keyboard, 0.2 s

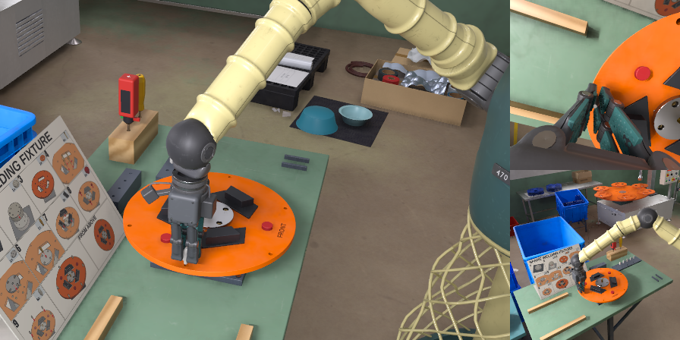R -64 786 1005, 0 100 -1, 22 1 98, 8. Base. Camera 911, 4 51 86, 100 -9 0

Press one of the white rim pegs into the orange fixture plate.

> f4 x7
